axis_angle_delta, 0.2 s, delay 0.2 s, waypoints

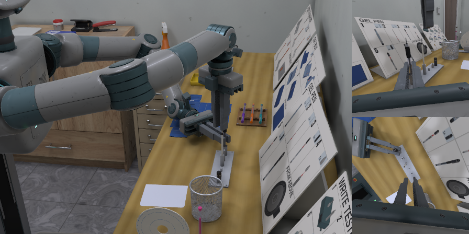R 678 -42 179, 0 0 -100, 73 -69 0, 16. L 690 68 65, 63 -78 -1, -78 -63 0, 10. Base. Camera 687 -1250 828, -10 88 -46, 99 9 -4

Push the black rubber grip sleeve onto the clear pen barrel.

right position: -0.2 -1.6 -7.7; rotation: -0.32 -0.07 -0.94 2.6
left position: 0.0 0.0 0.0; rotation: -0.88 -0.47 0.05 0.7; gripper: 0.0
base: 0.1 0.1 0.0
